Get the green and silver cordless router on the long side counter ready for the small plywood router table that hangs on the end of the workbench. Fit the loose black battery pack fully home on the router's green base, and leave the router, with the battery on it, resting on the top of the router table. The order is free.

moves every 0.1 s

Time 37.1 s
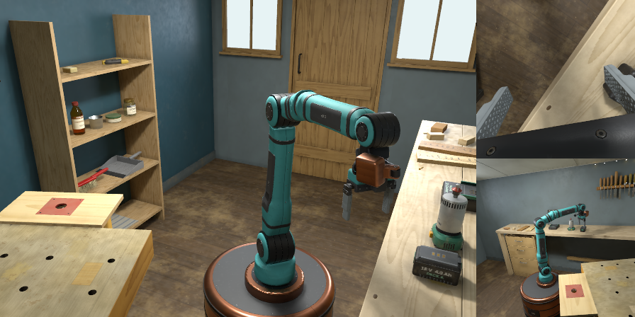C522 R584638488500600500595500531110

R500499501
R505495505497499499500
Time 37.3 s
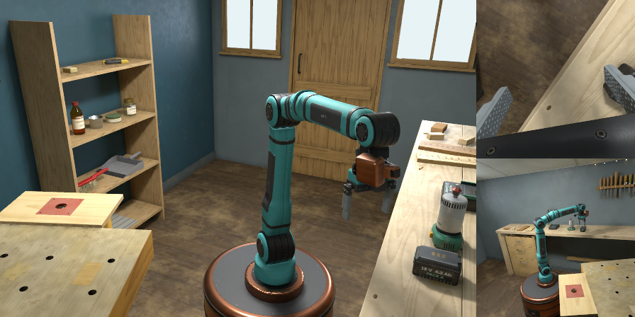C522 R584638488500600500595500531110

R514488512494498498500
R525480520488496496500
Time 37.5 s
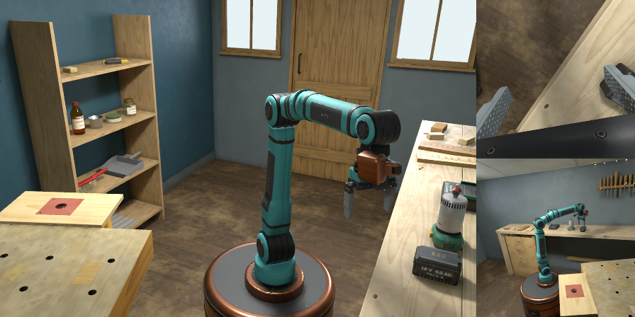C522 R586636489501600497595500532110

R535473528484495494500
R542468532481493492500
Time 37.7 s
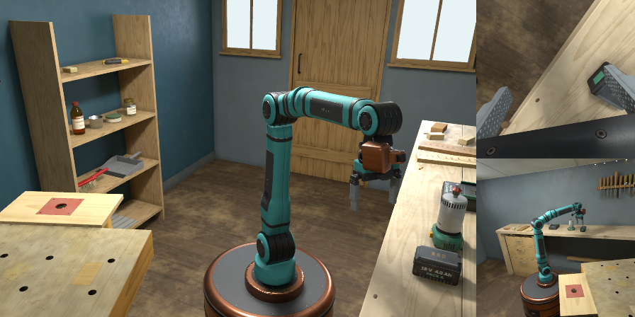C522 R590633492503600491594501534110

R545465535480493492500
R546464535480493491500
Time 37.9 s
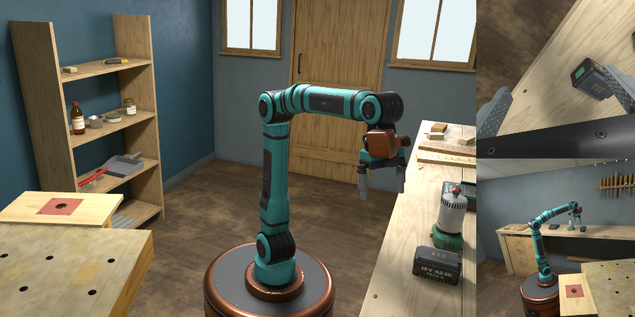C522 R598627498508597478592501538110

R546464536480493491500
R543466534481493491500
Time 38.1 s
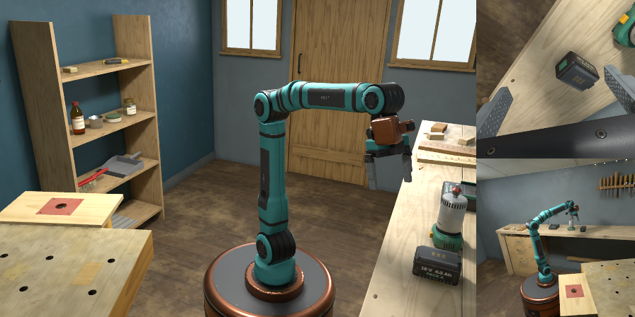C522 R605622504513594468591501541110

R539469531483494491500
R529476523487495493500
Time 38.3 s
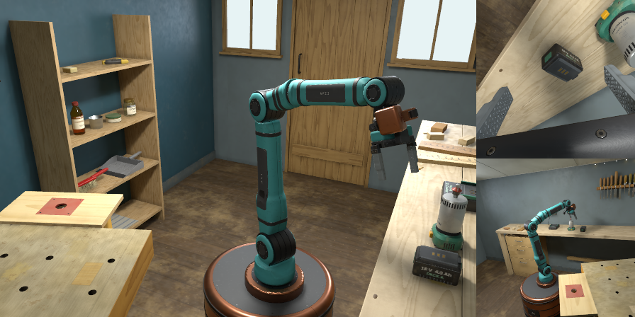C522 R611617508519590461590501544110

R517485514
hold
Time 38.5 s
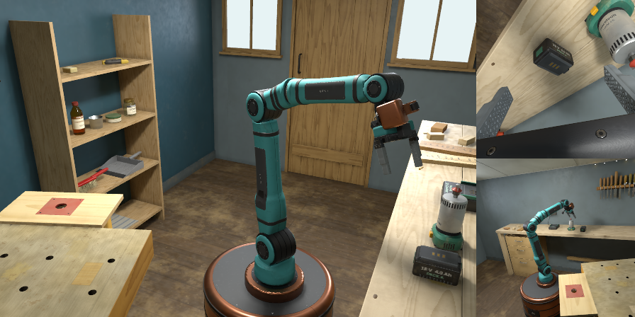C522 R614615510521588457589501546110

hold
hold
hold
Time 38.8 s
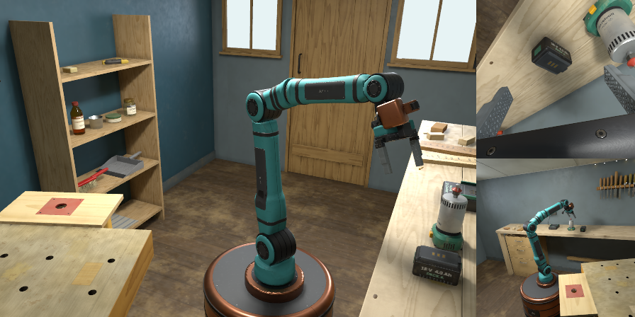C522 R615615510522588457589500546110

hold
hold
R499498502
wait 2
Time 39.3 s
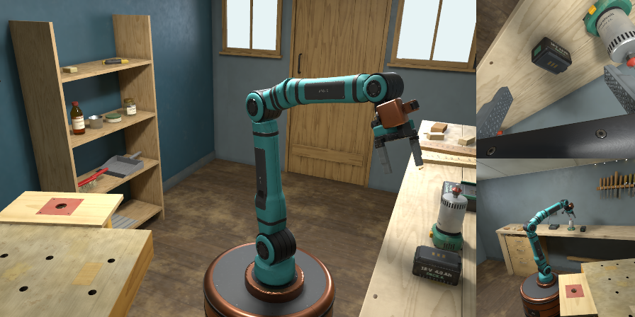C522 R614615511522588457589500546110

hold
R501500502500501500500
R509505507499504499500
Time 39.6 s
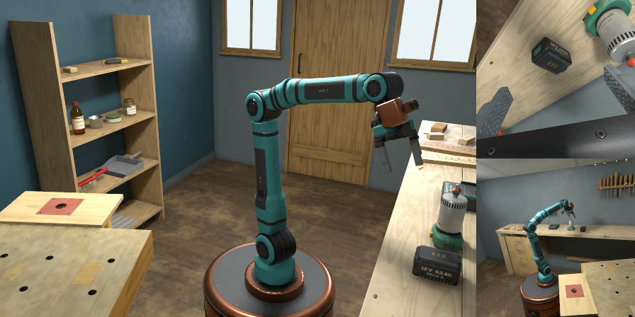C522 R614614511522588457589500546110

R519512512499508499500
R532521518498513499500
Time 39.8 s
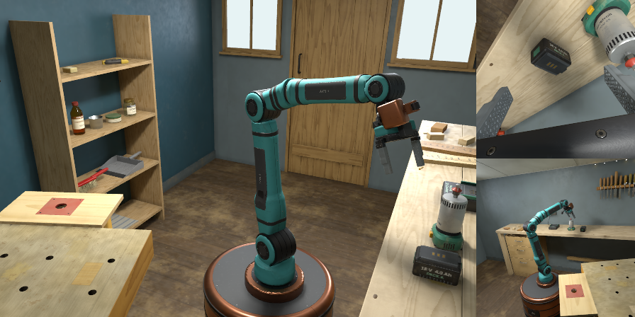C522 R616616512521587456590500543110

R541527523498516499500
R547531526497518499500
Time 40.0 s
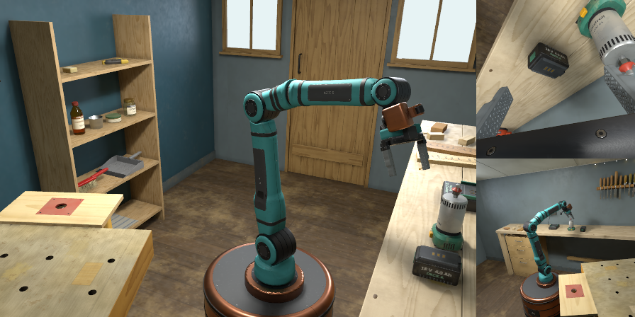C522 R620618514519587454593500538110

R549532527497519499500
R550532528497520499500
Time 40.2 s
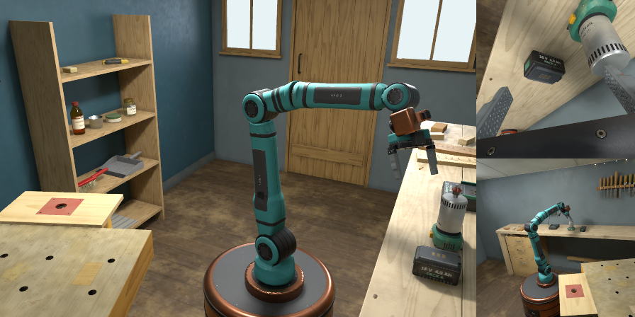C522 R630625519513586450596500526110

R550533528498520499500
R550533528498520500500
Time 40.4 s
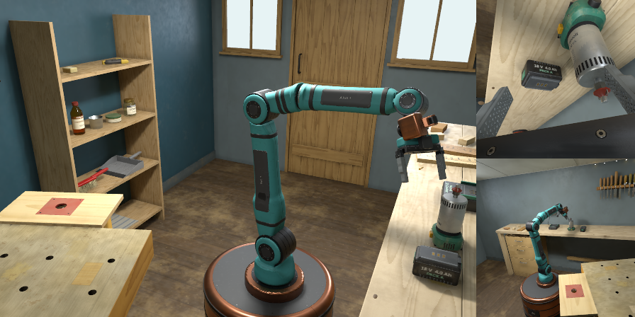C522 R637630523508585448599500516110

R548532528498519500500
R543528525497517500500
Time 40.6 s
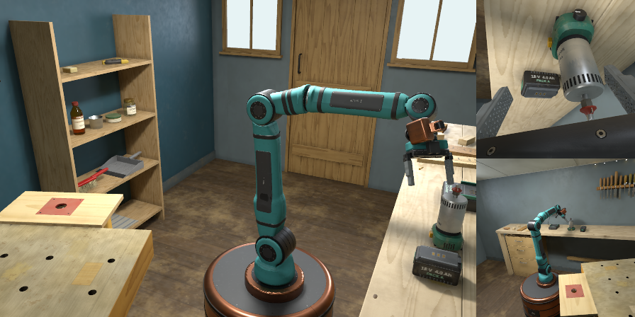C522 R643634526504585447600500508110

R535523521498514499500
R522515514
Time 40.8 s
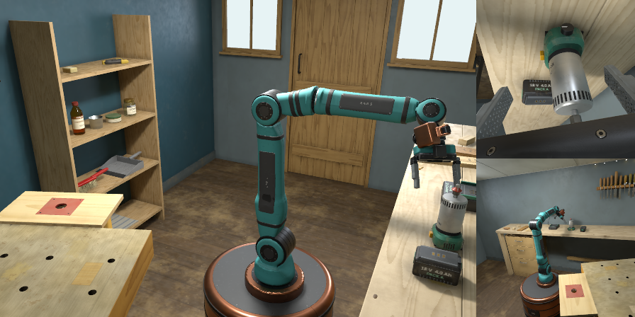C522 R650638530499584445600501499110

R511507508500505499500
R504502503500502500500
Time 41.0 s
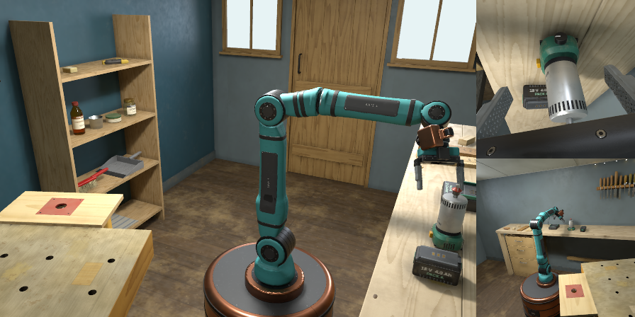C522 R654641532496583445600500494110

hold
hold
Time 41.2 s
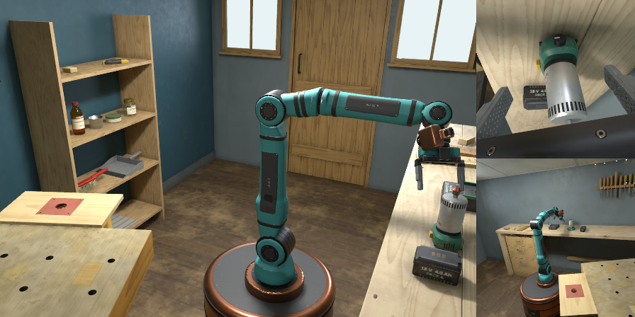C522 R655641532496583445600500492110

hold
R498498501
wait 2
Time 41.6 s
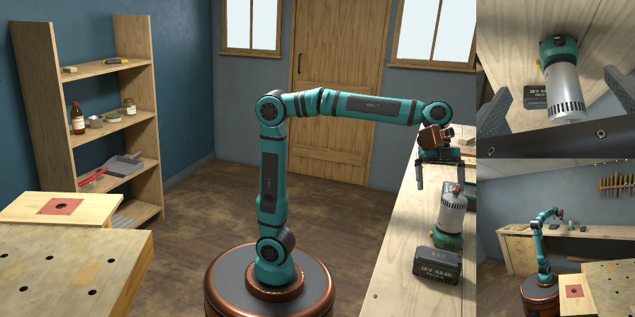C522 R655641532496583445600500492110

R497498500
hold
hold
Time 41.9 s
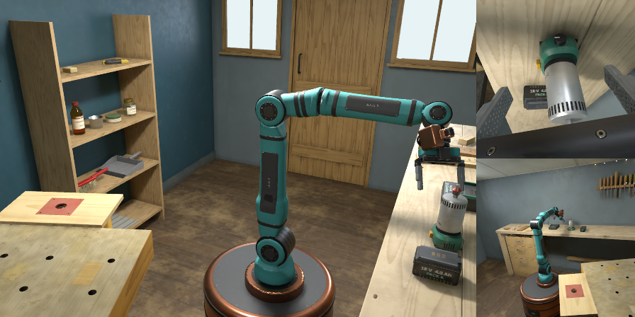C522 R654641532496583445600500493110

hold
hold
R498501487498500500500
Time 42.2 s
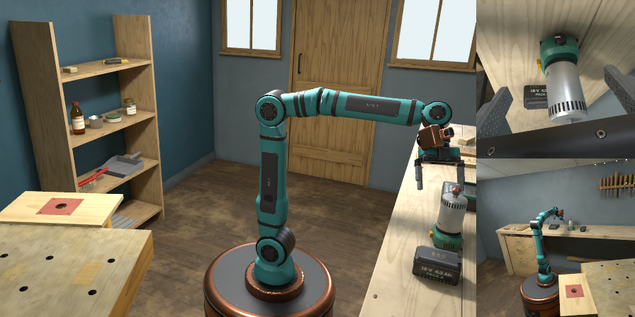C522 R654641532496583445600500493110

R498504473495500500500
R497508458493500500500
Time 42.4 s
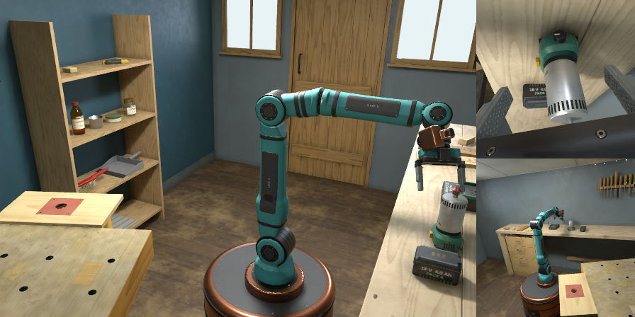C522 R654642529496582444600500492110

R497510450492500500500
R496510449492500501500
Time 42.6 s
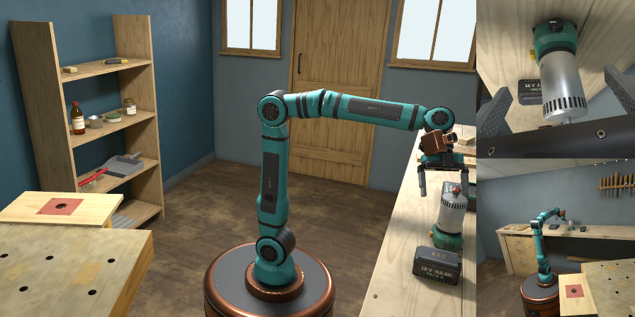C522 R654643522496580440600500492110

R496509453493500501500
R496506462494500501500
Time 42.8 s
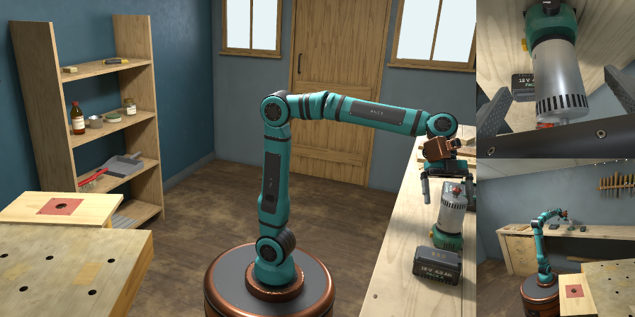C522 R654645516495578438600500492110

R496503471496500500500
R497501482
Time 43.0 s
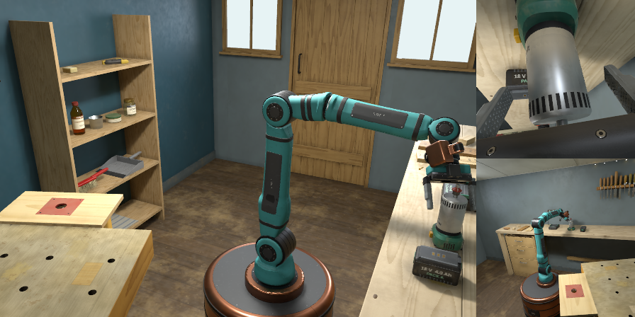C522 R653646509495576436600500492110

hold
hold
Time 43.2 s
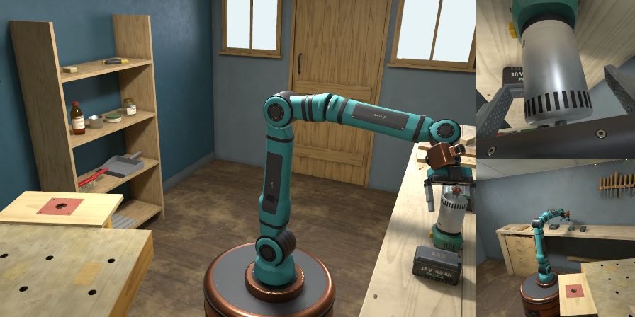C522 R653646507495576435600500492110

R499499500500500500460
R499499500500500500460
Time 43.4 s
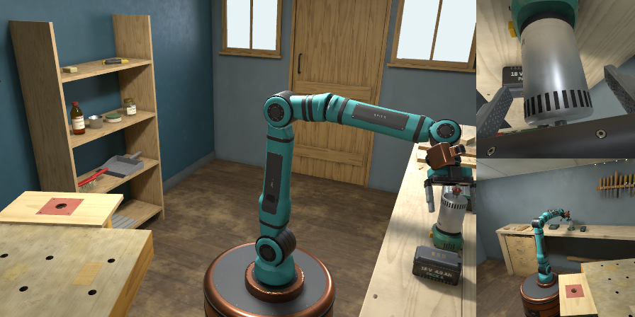C522 R653646507495576435600500492109

R499499500500500500460
R499498501500500500460
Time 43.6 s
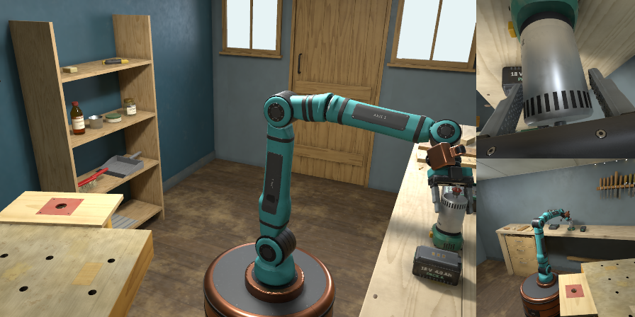C522 R653646506495576435600500492069

R498498501500500499460
R498498501500500499490
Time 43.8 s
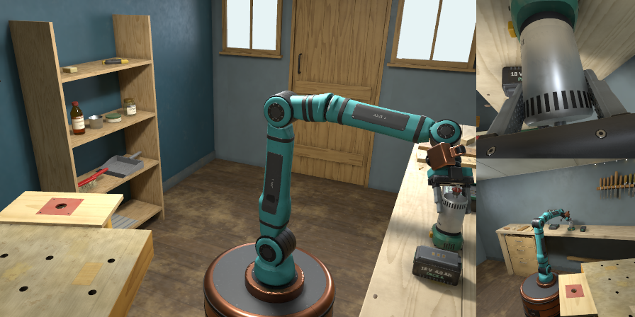C522 R653646506495576435600500492065

R498498501500500499490
R499498501500500500490
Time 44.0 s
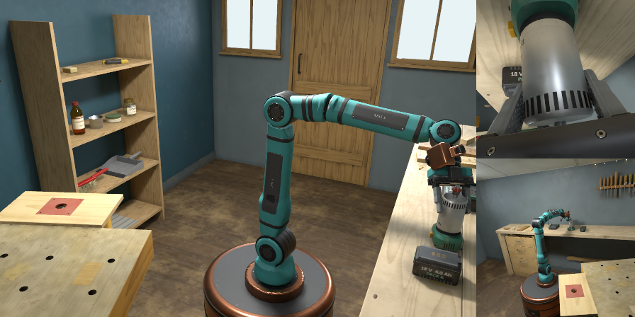C522 R653646506495576435600500492065

hold
hold
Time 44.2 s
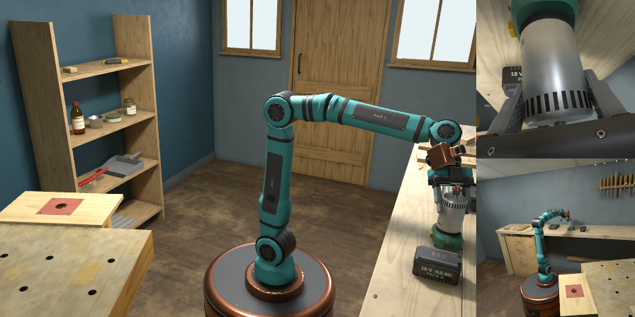C522 R653646506495576435600501492065

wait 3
R497485498500497499500
R495472494500493499500
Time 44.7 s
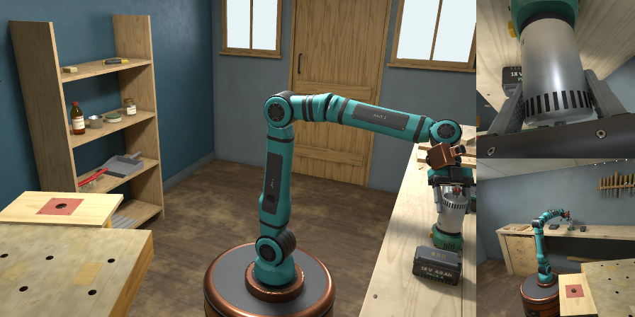C522 R653646506495576435600501493065

R491462488499486499500
R488458483499480500500
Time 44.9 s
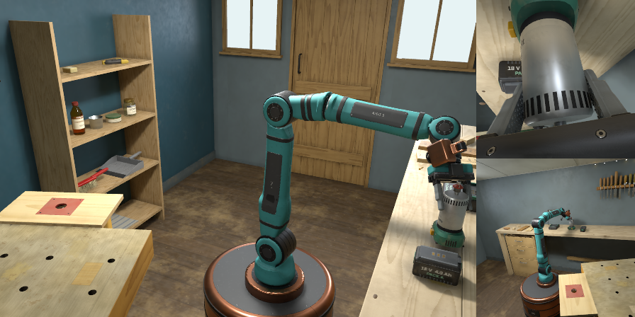C522 R653643505497576436600500496065

R486460480499476500500
R485463477499474500500
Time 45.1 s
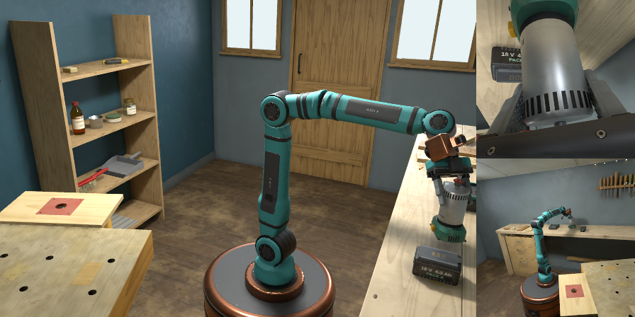C522 R651638503504576436600500507065

R485467477499474500500
R484472477499474500500
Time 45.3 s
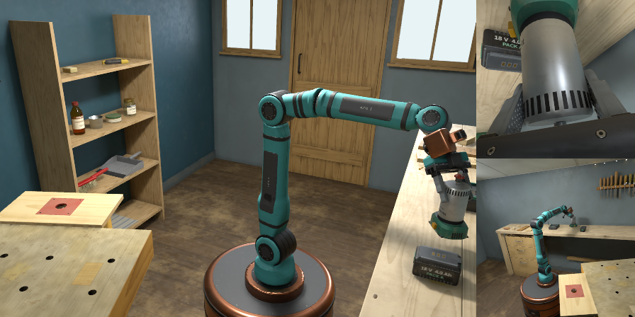C522 R649633499513576437598500520065

R484479477499474499500
R484484477499474499500
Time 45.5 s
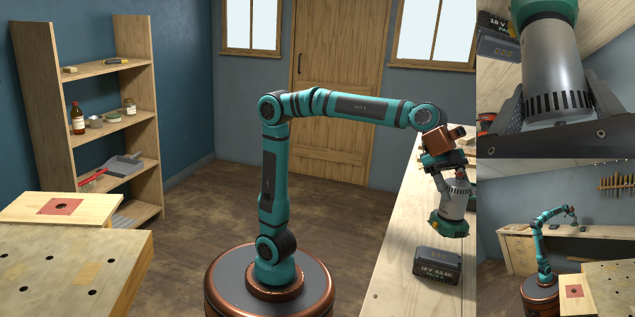C522 R647629494524577440593500537065

R484490477499473499500
R484493478499473500500
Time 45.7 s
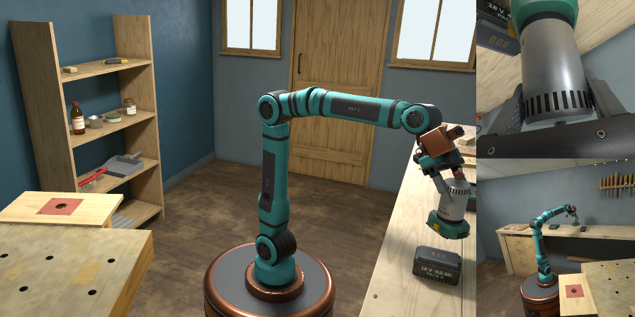C522 R645628491530576443589499547065

R484496478499473500500
R484496478498474500500
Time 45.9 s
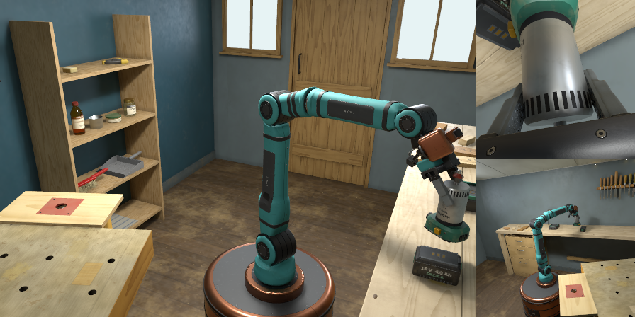C522 R643627488538576448581499559065

R483497478498474500500
R483497478499474499500
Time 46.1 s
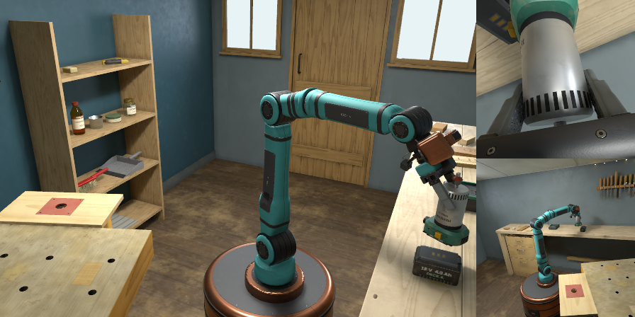C522 R640627483547576455570500572065

R483497479499473500500
R483497479499473499500
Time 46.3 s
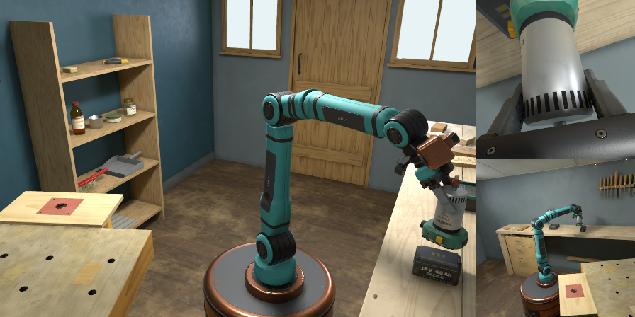C522 R638628480553576462559500581065

R483498479499473500500
R483498480499474499500
